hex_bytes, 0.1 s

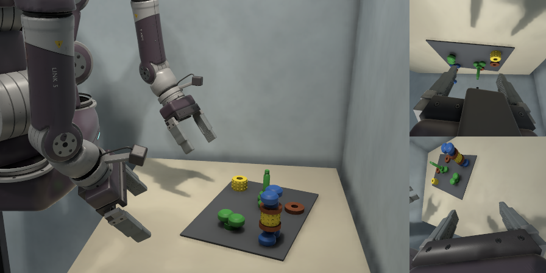R -112 424 800, 48 77 42, 15 40 -90, 94. L -8 444 1213, 54 77 -35, 55 0 84, 94. Base. Camera 587, 0 33 94, 100 -1 0

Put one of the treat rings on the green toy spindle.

8008008008008008000007D680083582E80A893000800800800
